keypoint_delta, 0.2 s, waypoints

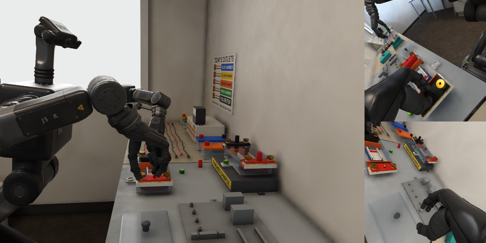R -77 250 619, 0 100 0, 80 0 60, 33, tips 15 22 124, 24 70 125, 7 71 125, -10 40 66, -21 39 59. L -122 343 1134, 0 100 0, 12 0 99, 12, tips 15 -34 123, 24 -61 125, 6 -62 125, -10 -40 63, -21 -39 58. Base. Camera 442, 0 19 98, 100 -3 0

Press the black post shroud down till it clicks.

R500500500504500502496500497t500500500r500500499l499500500 L500499500499500488502500513t500496500i500503499m500503499r500499498l500500499 B500500500
